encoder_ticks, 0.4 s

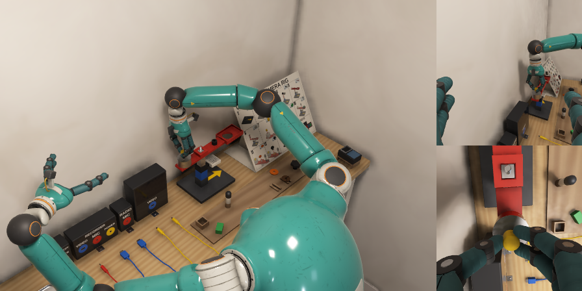R joints 121 38 -99 62 -62 90 44, 557 -100 233, -2 -8 -100, -100 0 2, 9, tips 0 -14 145, 12 13 146, -12 12 146. L joints 56 50 39 93 103 -97 62, 465 343 472, 50 -87 -7, -87 -49 -12, 126, tips 0 75 145, 12 -74 147, -12 -74 147. Torso joints 475. Base. Camera -445 738 1297, 55 -56 -62, -70 -71 2
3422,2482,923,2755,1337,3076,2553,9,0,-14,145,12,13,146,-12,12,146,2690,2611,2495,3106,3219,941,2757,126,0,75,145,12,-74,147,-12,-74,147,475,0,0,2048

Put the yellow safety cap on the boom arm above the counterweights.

3412,2483,921,2766,1332,3063,2559,0,0,-2,139,12,3,142,-12,4,142,2690,2612,2495,3106,3219,941,2757,126,0,75,145,12,-74,147,-12,-74,147,475,0,0,2048
